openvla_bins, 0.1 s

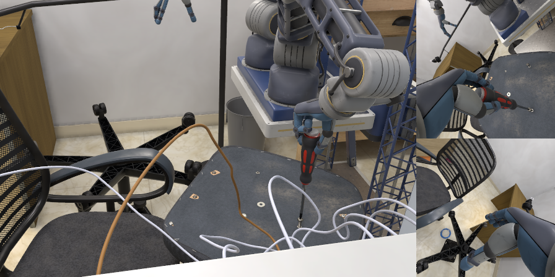R -91 -337 1220, 0 86 51, -98 9 -16, 81, tips 13 -10 103, 18 89 104, 3 90 105, -11 90 102. L 193 8 809, -3 84 54, 48 49 -73, 21, tips 13 -20 104, 21 -53 105, 6 -55 105, -8 -36 47. Camera 1289, 1 -86 -51

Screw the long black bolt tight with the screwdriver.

128 128 128 128 128 128 255 128 128 128 128 128 128 128 128 128 128 128 128 128 128 128 128 91 106 21 128 128 128 128 128 128 128 128 128 128 128 128
